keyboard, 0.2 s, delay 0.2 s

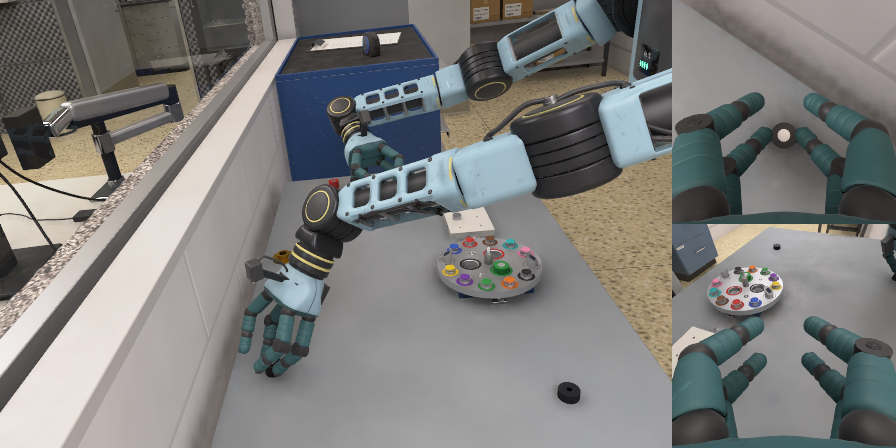R 46 423 957, 30 39 -87, -95 0 -32, 32, tips 19 -24 131, 19 24 131, -19 24 131, -19 -24 131. L -158 495 579, -54 77 -35, -55 0 83, 32, tips 18 24 131, 19 -24 131, -19 -18 134, -19 18 134. Base. Camera 531, -5 46 89, 99 11 0

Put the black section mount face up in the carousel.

L> d7 r11 w4 x1
